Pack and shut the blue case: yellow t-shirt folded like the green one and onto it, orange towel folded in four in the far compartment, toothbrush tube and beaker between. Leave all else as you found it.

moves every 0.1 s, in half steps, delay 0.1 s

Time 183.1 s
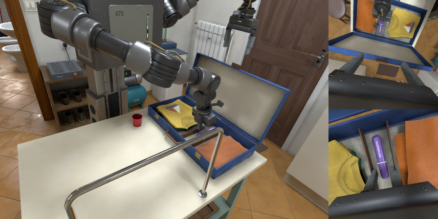C533 R557643432518598512555500416031e500550390 L581552461500600500445499583106e580472523

R485450493
R483452491
R477454492
R475454492
R473456492
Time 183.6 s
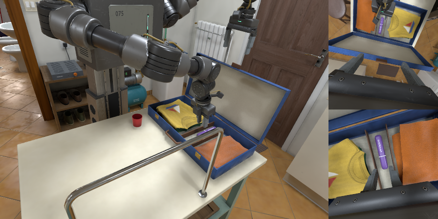C533 R553631430518598512555500416031e499543383 L581552461500600500445499583106e580472523

R473458494
R477466494
R484476495
R490488497
hold
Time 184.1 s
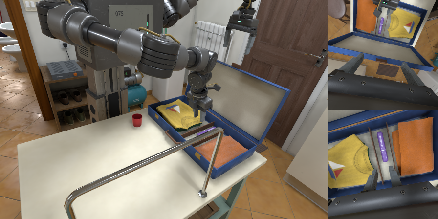C533 R548623429518598512555500416031e497538377 L581552461500600500445499583106e580472523

hold
hold
R484496501502496500540
R466492503502490498540
R444488504504484496540
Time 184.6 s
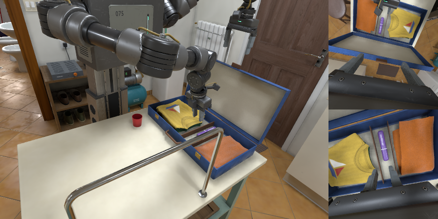C533 R545623429518598513557500418042e495538375 L582552462500600500445499583106e580472523

R431486509504480496540
R423488510506478496527
R421490512506476496500
R421494512504476496500
R421494512504478496500
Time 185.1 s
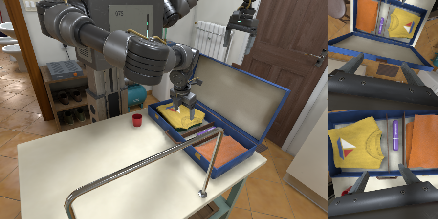C533 R526620431519596520572500430084e488538364 L581552461500600500445499583106e580472523

R421498514504478498500
R421498516504478498500
R421500518504478498500
R421504520504478500500
R420510522504476500500
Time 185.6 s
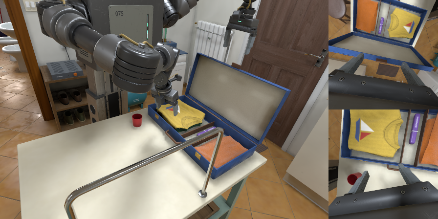C533 R507620435518595526583500445084e483541359 L581552461500600500445499583106e580472523

R421516522502478500500
R423522522502478500500
R428526524504480500500
R430532524504480500500
R430534524504480498500
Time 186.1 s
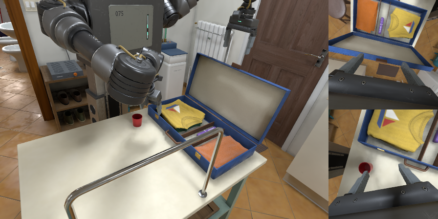C533 R488625441513594532592500461084e481551359 L581552461500600500445499583106e580472523

R432538525504480498500
R436538525504482500500
R448534522504486500500
R463526515502490500500
R479514510
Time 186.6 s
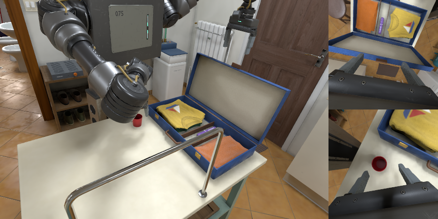C533 R474634447509593536597500475084e476565360 L581552461500600500445499583106e580472523

hold
hold
hold
R500506502
R500514506
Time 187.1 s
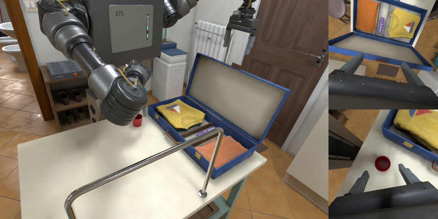C533 R473635447509593536597500475084e476566361 L581552461500600500445499583106e580472523

R499522510
R499524514e495524508
R499528516e493528511
R501528516e491528511
R499528516e489532511
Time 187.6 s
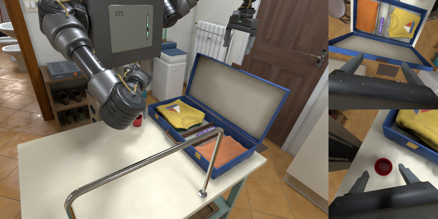C533 R473641450509593536597500475084e474573364 L581552461500600501445499583106e580472523

R499526514e489528509
R499522512e491524509
R501516510e492516505
R500510506e496510502
Re498504500
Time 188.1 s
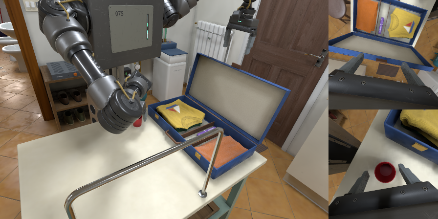C533 R473646453509593536597500475084e471578366 L581552461500600500445499583106e580472523

hold
hold
R498500500500500500496
hold
hold
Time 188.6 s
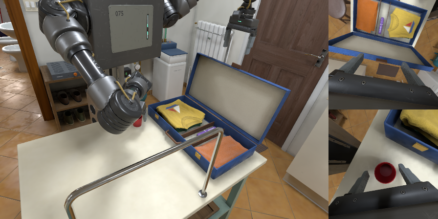C533 R473646453509593536597500475080e471578366 L581552461500600501445499583106e580472523

R500500500500500500496
hold
R500500500500500500496
hold
R500498500500500500496
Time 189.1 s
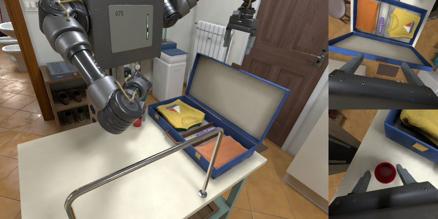C533 R473646453509593536597500475072e471578366 L581552461500600501445499583106e580472523

hold
R500500500500500500496
hold
R500500500500500500496
hold
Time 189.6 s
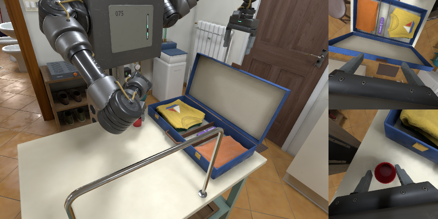C533 R473646453509593536597500475060e471578366 L581552461500600501445499583106e580472523

R500500500500500500496
hold
R500500500500500500496
hold
R498500500500500500496
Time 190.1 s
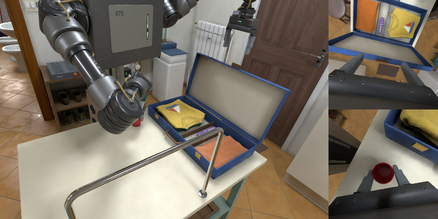C533 R473646453509593536597500475053e471578366 L581552461500600501445499583106e580472523

hold
hold
hold
hold
R502486498
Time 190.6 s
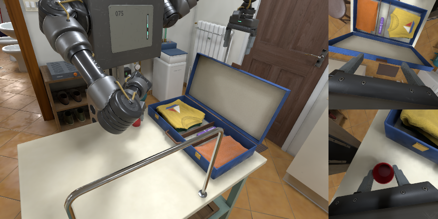C533 R473646453509593536597500475053e471578366 L581552461500600501445499583106e580472523

R504472496
R507454491500502500500
R511444487500504500500
R517440481500506500500
R522444474500506500500
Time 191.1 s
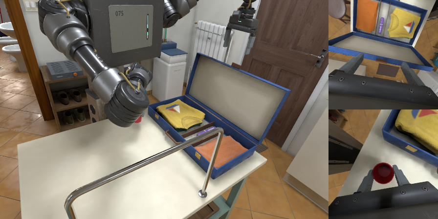C533 R475635450510593536596500472053e478567365 L581552461500600500445499583106e580472523

R532452469500510500500
R540462467500512500500e502442470
R548468468500514500500
R554472468500514500500
R558476469500516500500
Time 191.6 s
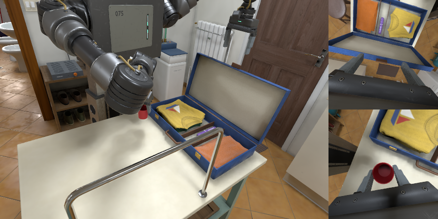C533 R485626443514593535593500463053e479553358 L581552461500600501445499583106e580472523

R560480471500516500500
R560484471500518498500
R560486471500518498500
R560488471500518500500
R562490471500518500500
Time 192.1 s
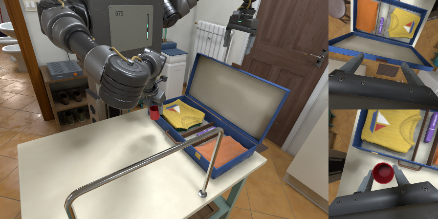C533 R501621436519593532586500449053e477547354 L581552461500600501445499583106e580472523

R562496473500518500500
R562498475500518498500
R562500477500520500500
R562502477500520500500
R565504479500520500500e511492507
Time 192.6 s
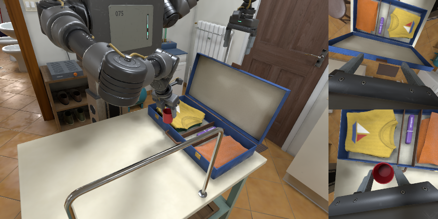C533 R516621429523593529577501436053e477546354 L581552461500600501445499583106e580472523

R565504481500520498500
R567506481500520498500
R565506481500520498500
R565510481500522500500
R561514481500522500500
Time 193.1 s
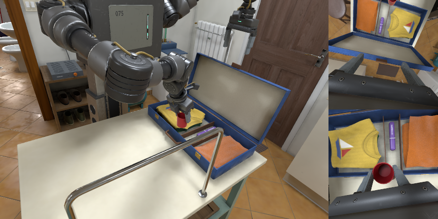C533 R532623425528593525565500424053e481545357 L581552461500600501445499583106e580472522

R551530484500518500500
R537542487500514498500
R523546490500510498500
R512534495500506498500
R504520498
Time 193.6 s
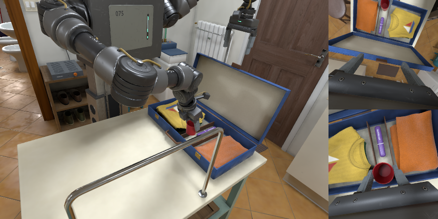C533 R541632422531593521556501417053e482552361 L581552461500600501445499583106e580472522

hold
hold
hold
R500504500
R500510500
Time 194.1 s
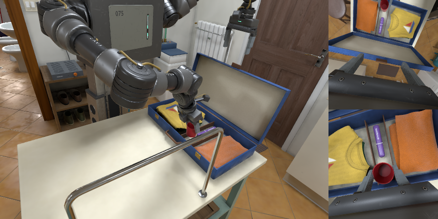C533 R541633422531593521556500417053e482552361 L581552461500600500445499583106e580472523

R500518502
R500520502
R500522500
R500522500
R500524500
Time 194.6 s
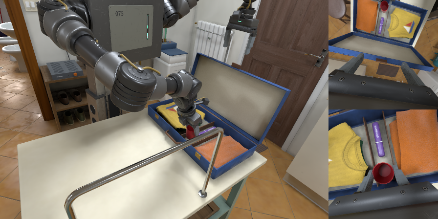C533 R542638422531593521556500417053e482556362 L581552461500600500445499583106e580472523

R500524500
R500524500
R500522500
R500518500
R500512500
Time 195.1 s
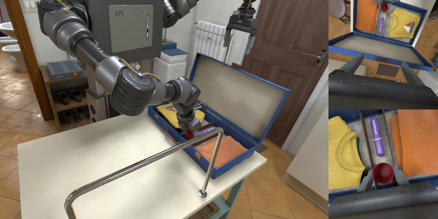C533 R542644422531593521556500417053e481559363 L581552461500600501445499583106e580472523

R500508500
hold
hold
hold
R498498500500502500515
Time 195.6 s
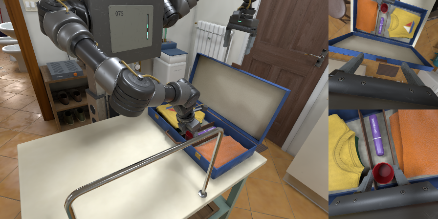C533 R542645422531593521556500417053e481560363 L581552461500600501445499583106e580472523

hold
hold
R500500500
hold
hold
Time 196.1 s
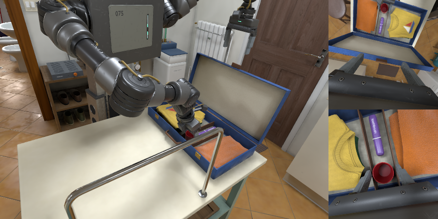C533 R542644422532593521555500416068e481560363 L581552461500600501445499583106e580472523

hold
hold
R496488496
R492474495
R487456491
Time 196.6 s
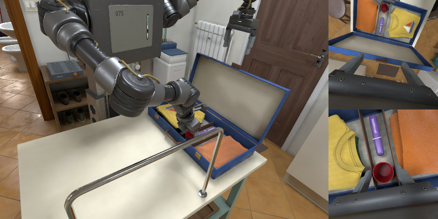C533 R541642421532593521555500416068e481559362 L581552461500600501445499583106e580472523

R485446491
R481440487
R477440488
R475442488498498502500
R473442490
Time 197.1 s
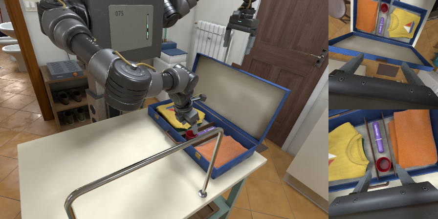C533 R536628419531593521555500417068e479550356 L581552461500600501445499583106e580472523

R473442490
R471444490500500502500
R469444490
R467444493498500502500
R465446493498500504500e493446485
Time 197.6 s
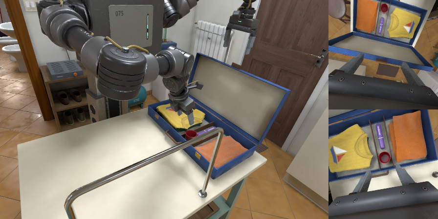C533 R529614416531593520555500417068e476539351 L581552461500600501445499583106e580472523

R465448493498500504500
R471458494
R478470498
R486484497
R494494498500500502500
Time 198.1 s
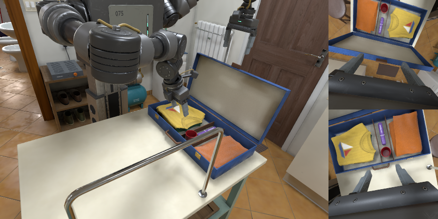C533 R522605415529594519555500417068e474530349 L581552461500600501445499583106e580472523

hold
hold
hold
R493498489 L502502502498500500491
R482494473498500502500 L506504506498500502500
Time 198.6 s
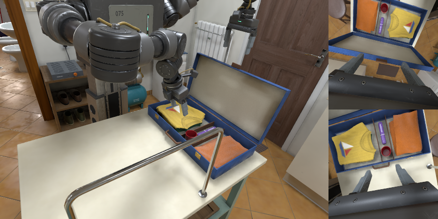C533 R522604414528594519555500417068e474530348 L582552462500600500445500583106e581472523

R470490454 L511506509498500502500
R461486443498500504500 L513508511498500504491
R457486435496500504500 L515510511496500504500
R455486433496500504500 L515512511496500504491
R453488435496500504500 L515512511498500504500
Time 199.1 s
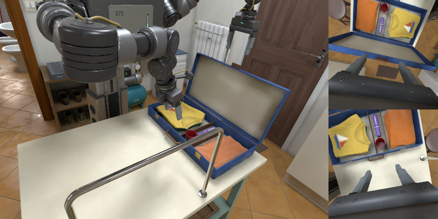C533 R513601401526595517555500417068e462526340 L585555464497600498445500583080e582475527

R453488437496500506500 L513512511498500504496
R453488437496500506500 L511510509
R451490438496500506500 L511510507496500502500
R449492438496500504500e430476473 L509512507
R449494440496500506500e434462479 L509512507498500504500
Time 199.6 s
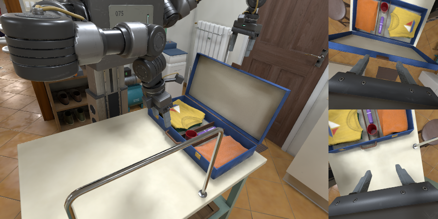C533 R501599385522597514555500417068e445522332 L588557466494600496445500583076e584479530

R449494440496500506500e434466483 L506512506
R449496440496500506500e435482485 L506512506498500504500
R447496440496500506500e431488485 L506512504
R447498440496500506500 L506512504498500502500
R447496442496500506500 L506512504498500502500
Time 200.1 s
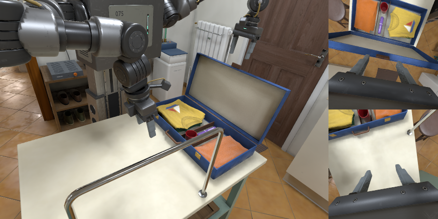C533 R488598370517598511555500417068e428517328 L590561467491599495445499583076e585482532

R445498442496500506500e437484495 L504510504
R443498442494500506500e440474499 L504512504498500502500
R445498442494500506500e442476501 L504512504498500502500
R445498444496500506500 L504514504498500502500
R446498446496500506500e442488503 L502512502498500502500
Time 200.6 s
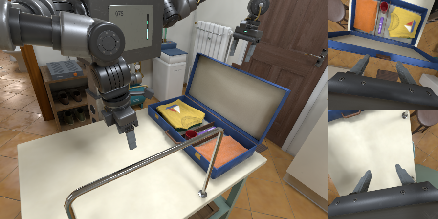C533 R475597356512599508555500417068e412513327 L591564468489599493445500583076e586484533

R452500456496500506500e460484505 L500510500
R465500467496500504500e470484504 L500508500
R481500483
hold
R500500500
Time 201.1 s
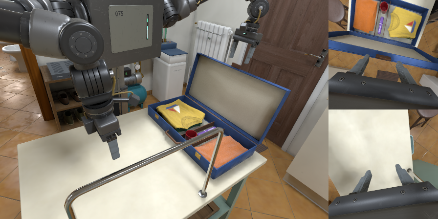C533 R467597349509599506555500417068e405511328 L591565468488599493445500583076e587485534

hold
hold
L500504500
L498510500
L498518498
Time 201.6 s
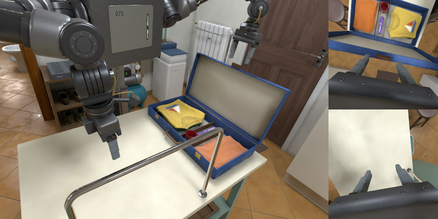C533 R467597348509599506555500417068e405511328 L591566468488599493445500583076e587486534

L498524498
L496526498
L496526498
L496520498
L498514498
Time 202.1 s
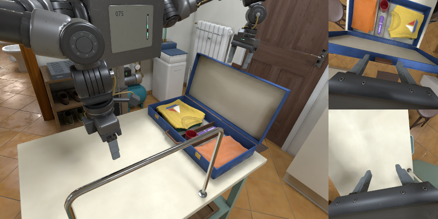C533 R467597348509599506555500417068e405511328 L590572468488599493445499583076e589489533

L500508500
hold
hold
hold
L500500500500500500495
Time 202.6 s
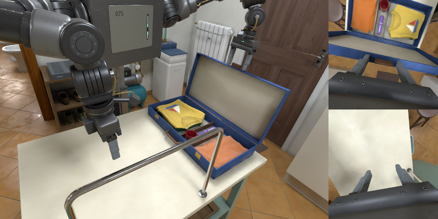C533 R467597348509599506555500417068e405511328 L590573468488599493445500583076e589489532

hold
hold
L500500500500500500495
hold
L498500500500500500495
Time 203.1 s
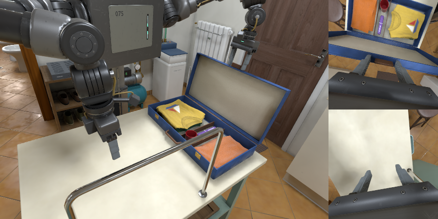C533 R467597348509599506555500417068e405511328 L590573468488599493445500583068e589489532

hold
L500498500500500500495
hold
L500500500500500500495
hold
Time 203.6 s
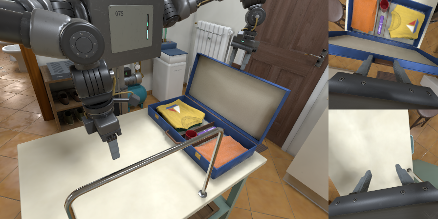C533 R467597348509599506555500417068e405511328 L590573468488599493445500583053e589489532

L500500500500500500495
hold
L500500498498500500495
hold
hold
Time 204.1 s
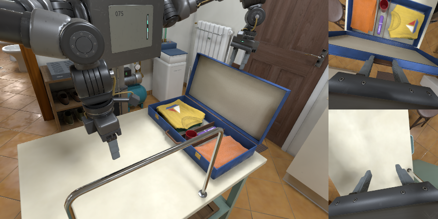C533 R467597349509599506555500417068e405511328 L590573468488599492445500583050e589489533

hold
hold
L494498494500500498500
L485496489502500498500
L475494482502500496500
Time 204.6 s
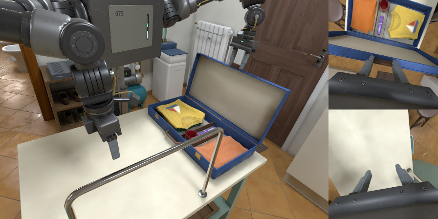C533 R467597349509599506555500417068e405511328 L589573467489599493445500583050e589489532

L466494477502500496500e494478470
L462494473504500496500e493474464
L462496473504500496500
L460496473504500496500
L462498473504500496500
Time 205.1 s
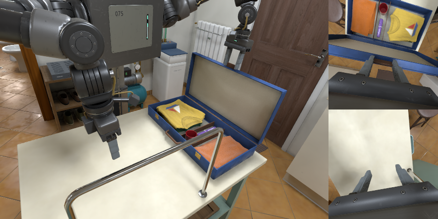C533 R467597349509599506555500417068e405511328 L580572461494600496445500583050e588484523

L462500473504500496500
L462502473504500496500
L460504473504500496500
L460504473504502496500
L462506473504500496500
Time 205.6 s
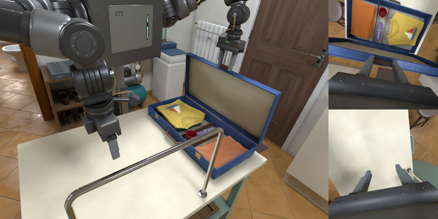C533 R467597348509599506555500417068e405511328 L570572455499600500445500583050e586480511

L464508475504500496500
L462510475502500496500
L462510475504500496500e486488445
L464512475504500496500e481488441
L464514475504500496500
